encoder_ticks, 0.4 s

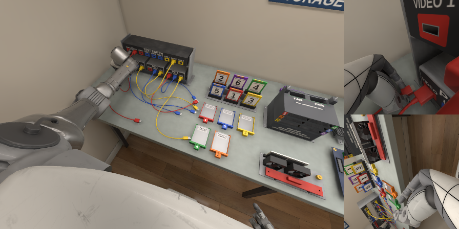R joints -62 17 4 143 95 -39 74, 230 -224 89, 62 71 31, 49 -4 -87, 9, tips 16 33 135, 16 68 135, 7 47 80, -11 44 71. L joints 36 37 -15 50 6 -63 93, 743 630 12, 31 -5 -95, -17 -99 0, 5, tips 16 -34 134, 18 -65 135, 7 -47 78, -11 -43 69. Torso joints 793. Base. Head 22 55. Camera 119 28 636, 53 22 -82, 38 -93 0
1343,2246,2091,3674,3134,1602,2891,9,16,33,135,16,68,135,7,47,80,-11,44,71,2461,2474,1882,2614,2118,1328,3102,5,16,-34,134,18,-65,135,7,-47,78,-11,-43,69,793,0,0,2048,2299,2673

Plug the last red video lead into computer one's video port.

1343,2246,2090,3675,3134,1602,2891,9,15,32,134,16,68,135,7,47,80,-11,44,71,2461,2473,1882,2613,2117,1330,3103,0,19,-61,123,22,-40,124,7,-47,74,-11,-43,65,793,0,0,2048,2298,2673
